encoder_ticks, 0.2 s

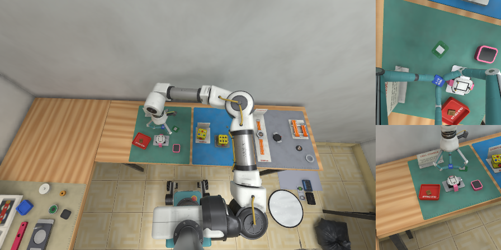R joints 114 5 -110 83 -70 75 93, 503 134 29, 0 0 -100, -93 36 0, 23, tips 0 -18 167, 16 9 167, -15 8 168. Torso joints 264. Camera 136 -5 913, 40 -1 -92, -3 -100 0
3343,2105,797,2991,1248,2896,3109,23,0,-18,167,16,9,167,-15,8,168,264

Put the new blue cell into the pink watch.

3352,2092,821,3065,1236,2895,3057,20,0,-18,167,14,9,167,-14,8,168,264
